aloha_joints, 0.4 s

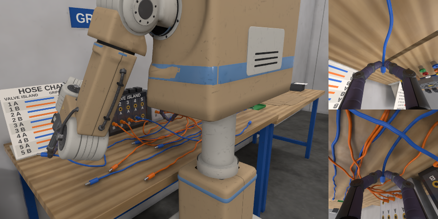R joints 25 3 -25 87 -38 -107 26, 435 -222 65, 23 -34 -91, 84 54 1, 3, tips 0 -10 147, 0 9 147. L joints 13 18 -14 105 -19 -102 -10, 421 351 86, 28 35 -89, -76 64 1, 2, tips 0 10 147, 0 -9 147. Torso joints 628. Base. Camera -351 550 416, 70 -66 -27, -69 -73 -3
[0.231, 0.311, -0.246, 1.841, -0.329, -1.788, -0.166, 0.02, 0.000, 0.010, 0.147, 0.000, -0.009, 0.147, 0.439, 0.061, -0.435, 1.518, -0.660, -1.866, 0.446, 0.02, 0.000, -0.010, 0.147, 0.000, 0.009, 0.147, 0.628, 0.000, 0.000, 0.000]

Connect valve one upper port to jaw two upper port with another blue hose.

[0.239, 0.220, -0.334, 1.866, -0.412, -1.735, -0.289, 0.00, 0.000, 0.002, 0.143, 0.000, 0.001, 0.142, 0.374, 0.054, -0.326, 1.657, -0.893, -1.806, 0.200, 0.00, 0.000, -0.002, 0.143, 0.000, -0.001, 0.143, 0.628, 0.000, 0.000, 0.000]
